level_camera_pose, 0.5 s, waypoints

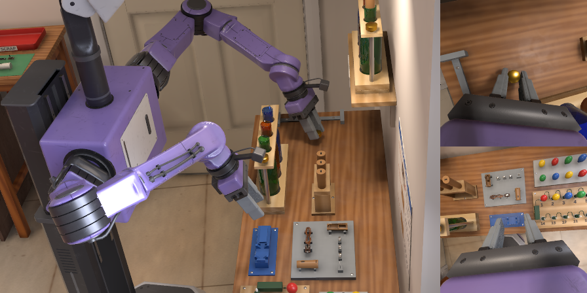R -63 1092 1228, 42 91 -1, -3 0 -100, 44. L 111 1248 1692, 34 92 -20, -51 0 -86, 26. Base. Camera 1288, -8 60 80, 99 13 0
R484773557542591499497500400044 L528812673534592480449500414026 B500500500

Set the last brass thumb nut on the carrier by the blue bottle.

L519783669529592475434500425000
